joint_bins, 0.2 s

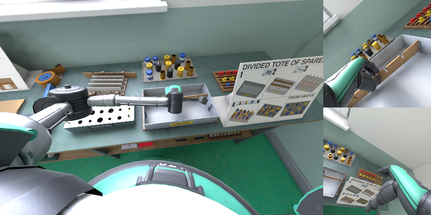R joints 10 124 32 102 117 -79 28, 418 -310 527, 0 0 -100, 100 0 0, 96, tips 15 -12 123, 21 106 124, 4 106 125, -13 107 122, -28 104 102. L joints 59 26 -87 110 8 -87 93, 460 -12 48, 19 -3 -98, -98 -11 -18, 0, tips 17 -43 122, 22 -58 124, 4 -55 123, -10 -40 67, -21 -39 59. Torso joints 281. Base. Head 8 53. Camera 109 11 521, 52 9 -85, 14 -99 -1

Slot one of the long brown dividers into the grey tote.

128 128 128 128 128 128 128 255 128 128 128 128 128 128 128 128 128 128 128 128 128 128 128 127 125 126 123 127 127 126 0 128 128 128 128 128 128 128 128 128 128 128 128 128 128 128 128 128 128 128 128 128
